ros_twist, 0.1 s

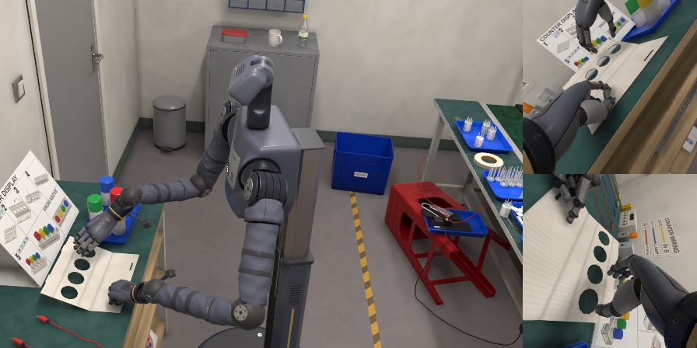R 583 -72 82, 56 -22 -80, 47 88 9, 66, tips 15 4 125, 21 83 125, 4 85 125, -12 86 122, -27 80 109. L 484 116 -8, 22 -21 -95, -69 66 -30, 0, tips 32 -78 94, 29 -108 122, 5 -40 64, -10 -38 59, -22 -37 54. Base. Camera 427 1484 1342, -22 -82 -53, -97 22 7

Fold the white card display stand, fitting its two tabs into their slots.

right_twist: {linear: {x: 0.049, y: -0.019, z: 0.010}, angular: {x: 0.40, y: 0.36, z: -0.79}}
right_gripper: {position: 0.052}
right_thumb: {thumb_x: 0.003, thumb_y: 0.045, thumb_z: 0.002}
right_index: {index_x: 0.000, index_y: 0.000, index_z: 0.000}
right_middle: {middle_x: 0.000, middle_y: -0.014, middle_z: 0.000}
right_ring: {ring_x: 0.000, ring_y: 0.000, ring_z: 0.000}
right_little: {little_x: 0.000, little_y: 0.000, little_z: 0.000}
left_twist: {linear: {x: 0.003, y: -0.003, z: 0.017}, angular: {x: 0.00, y: 0.00, z: 0.00}}
left_gripper: {position: 0.000}
left_thumb: {thumb_x: 0.000, thumb_y: 0.000, thumb_z: 0.000}
left_index: {index_x: 0.000, index_y: 0.000, index_z: 0.000}
left_middle: {middle_x: 0.000, middle_y: 0.000, middle_z: 0.000}
left_ring: {ring_x: 0.000, ring_y: 0.000, ring_z: 0.000}
left_little: {little_x: 0.000, little_y: 0.000, little_z: 0.000}
cmd_vel: {linear: {x: 0.000, y: 0.000}, angular: {z: 0.00}}
